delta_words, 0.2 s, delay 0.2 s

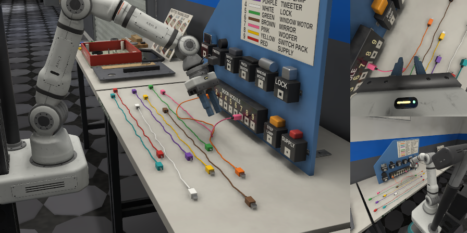R 121 478 1363, 39 86 -34, -67 1 -74, 30. Base. Camera 604, 0 34 94, 100 1 0

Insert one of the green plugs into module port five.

R left 15 down 30 near 22 cw 16 open 1 B500500500
